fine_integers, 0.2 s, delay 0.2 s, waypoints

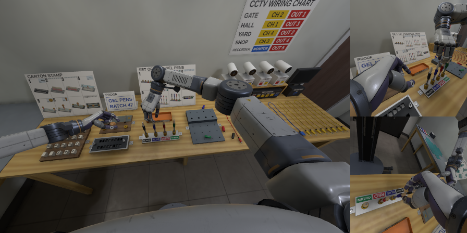R 542 53 180, 0 0 -100, -76 65 0, 19, tips 15 30 124, 23 63 126, 7 64 125, -10 41 66, -22 39 60. L 533 249 175, 3 -73 -68, -92 24 -30, 10, tips 15 -29 124, 15 -64 125, 7 -44 74, -10 -40 66, -21 -39 60. Base. Head -7 49. Camera 128 -9 651, 66 -8 -75, -12 -99 0
54232,5252,17990,13061,-28560,-60,1902,1486,2978,12410,2333,6333,12577,650,6428,12547,-1020,4061,6583,-2174,3925,5967,53343,24889,17480,14252,-21135,9447,1000,1521,-2898,12403,1545,-6428,12486,651,-4369,7410,-992,-4006,6597,-2101,-3898,5953,0,0,0,-1196,8491

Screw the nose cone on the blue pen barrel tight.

54304,5848,17990,17449,-26195,-31,1841,1486,2913,12455,2334,6319,12527,649,6359,12496,-1022,4078,6600,-2152,3928,5978,53330,24854,17542,14253,-21130,9451,1019,1524,-2852,12404,1533,-6443,12485,642,-4362,7338,-995,-4005,6598,-2069,-3901,5964,4,-16,-11,-1187,8494
